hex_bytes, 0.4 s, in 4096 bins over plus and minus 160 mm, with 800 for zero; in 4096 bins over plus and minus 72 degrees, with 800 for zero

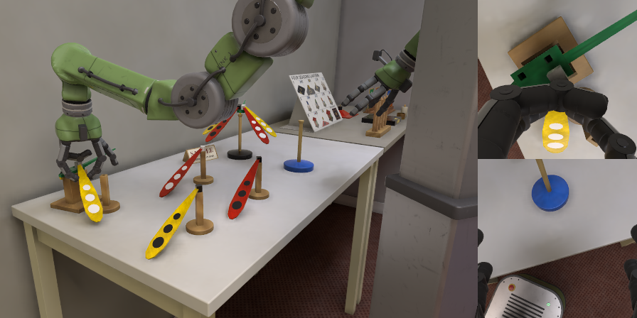R 357 143 1005, -47 79 39, 74 11 66, 126, tips 18 -74 147, 18 74 147, -18 74 147, -18 -74 147. L -373 272 797, -14 98 17, 82 1 58, 47, tips 18 85 142, 18 21 103, -18 -16 147, -18 15 147. Base. Camera 1162, 0 29 96, 100 -1 0

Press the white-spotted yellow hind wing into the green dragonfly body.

80080080080080080000080080080080080080080080080080080080080180A846804706804A0F800800800800800800800800800800800800800800800
